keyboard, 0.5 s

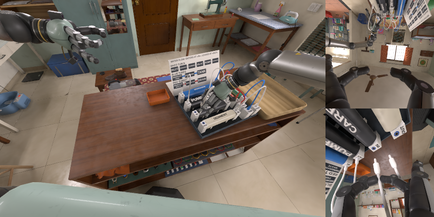R 209 467 432, -61 79 5, -14 -5 -99, 2, tips 0 -12 130, 23 84 143, 0 7 132, -23 78 145. L -190 159 425, 98 17 13, -13 1 99, 43, tips 0 31 129, 23 -102 129, 0 -29 131, -23 -103 129. Base. Head 6 50. Camera 1475, 0 77 63, 100 0 0

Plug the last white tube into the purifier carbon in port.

R> w1 x2
